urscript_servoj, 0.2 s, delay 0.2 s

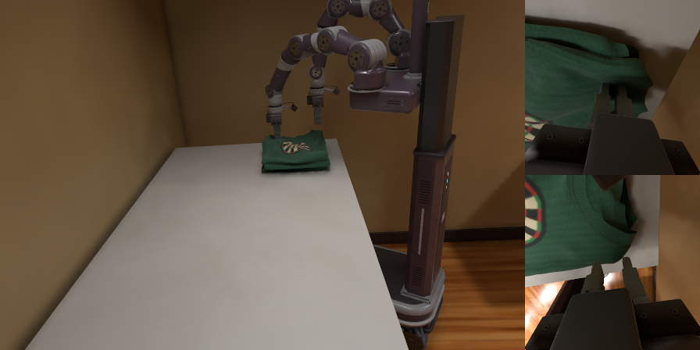R joints -23 32 38 97 0 13 -7, 377 -58 131, 0 0 -100, 49 -87 0, 30. L joints -18 72 15 55 0 38 48, 542 37 61, -1 0 -100, 51 -86 0, 12. Torso joints 831. Base. Camera -429 1546 657, 53 -75 -40, -83 -55 -8
servoj([-0.3947, 0.5592, 0.6605, 1.6906, -0.0042, 0.2289, -0.1160]) # right
rq_move(174) # right
servoj([-0.3059, 1.2543, 0.2608, 0.9646, 0.0011, 0.6657, 0.8384]) # left
rq_move(223) # left
set_torso([0.831])
set_base([0.000, 0.000, 0.0000])

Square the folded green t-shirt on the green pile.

servoj([-0.4115, 0.6784, 0.6586, 1.5876, -0.0022, 0.2089, -0.1010]) # right
rq_move(218) # right
servoj([-0.3060, 1.2553, 0.2615, 0.9642, -0.0002, 0.6623, 0.8383]) # left
set_base([0.000, 0.000, -0.0002])
